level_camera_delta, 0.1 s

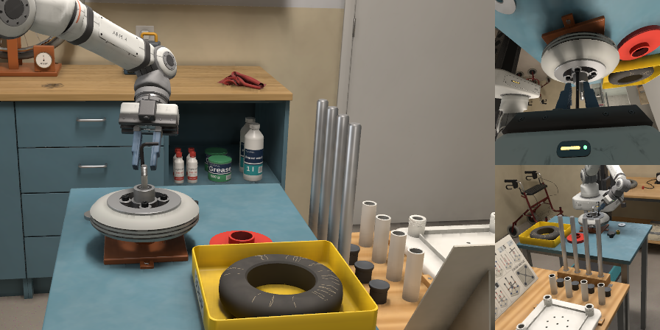R -182 386 1211, 0 71 -70, 100 0 -1, 22. Base. Camera 534, 1 30 95, 100 -4 0

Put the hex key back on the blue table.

R500510490499499500500
